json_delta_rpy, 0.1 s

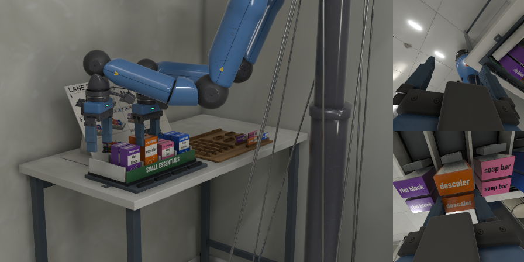R 445 71 119, 0 -1 -100, -41 -91 0, 56. L 495 328 176, 0 0 -100, 0 -100 0, 94. Base. Camera -195 1865 640, 25 -94 -25, -97 -26 0

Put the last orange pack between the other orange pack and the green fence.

{"right": {"position": {"x": 0.4, "y": 0.1, "z": -0.6}, "grip": 0.71}}
